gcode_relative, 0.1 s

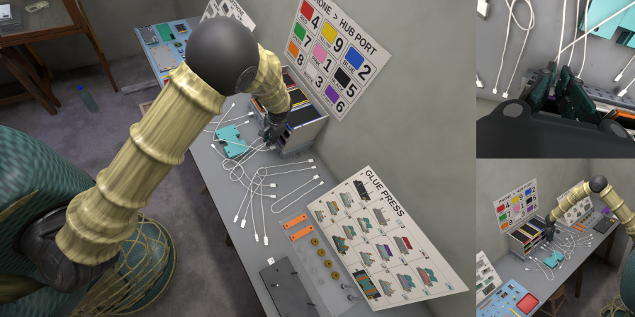R 778 -348 95, 8 -4 -100, 46 89 0, 11. Base. Camera 191 -501 943, 44 21 -87, 59 -80 10

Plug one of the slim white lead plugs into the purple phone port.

G91 G1 X0.0 Y0.0 Z0.0 A0.0 B0.0 C0.0 S21.2
